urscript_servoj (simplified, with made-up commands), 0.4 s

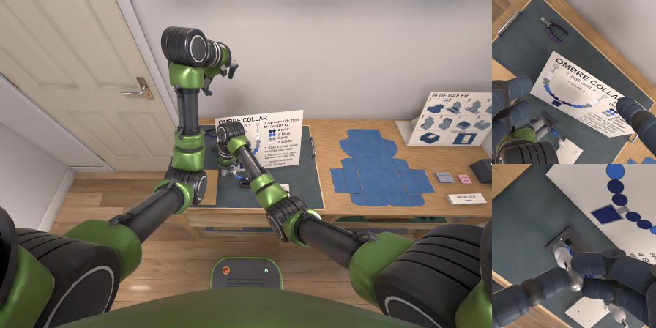R joints -31 26 73 23 -109 69, 540 64 981, 22 -14 -96, 81 -52 27, 5, tips 0 -12 129, 12 6 130, -12 12 131. L joints -11 37 113 20 -97 141, 666 97 1328, 41 7 -91, 56 -81 18, 72, tips 0 45 145, 12 -43 147, -12 -44 146. Torso joints 780. Base. Camera 102 2 1769, 50 1 -87, 1 -100 0
right: servoj([-0.5433, 0.4510, 1.2735, 0.4018, -1.8964, 1.2085])
right: rq_move(246)
right: set_thumb([0.000, -0.012, 0.129])
right: set_index([0.012, 0.006, 0.130])
right: set_middle([-0.012, 0.012, 0.131])
left: servoj([-0.1845, 0.6381, 1.9767, 0.3426, -1.6974, 2.4560])
left: rq_move(110)
left: set_thumb([0.000, 0.045, 0.145])
left: set_index([0.012, -0.043, 0.147])
left: set_middle([-0.012, -0.044, 0.146])
set_torso([0.780])
set_base([0.000, 0.000, 0.0000])

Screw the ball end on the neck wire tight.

right: rq_move(255)
right: set_thumb([0.000, 0.004, 0.118])
right: set_index([0.012, -0.004, 0.122])
right: set_middle([-0.012, -0.004, 0.122])
